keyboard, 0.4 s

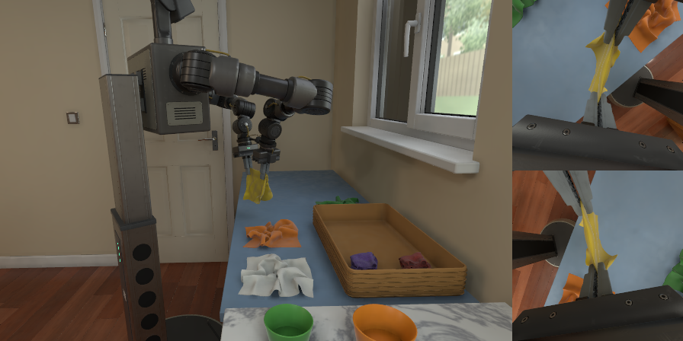R 25 318 1285, -13 98 17, 80 0 61, 4. L -37 318 1369, 13 98 -17, -80 0 -60, 4. Base. Camera 1299, 0 22 98, 100 2 0

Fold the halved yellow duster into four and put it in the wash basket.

R> s1 z2 L> x4 B 36 -3 -10.5
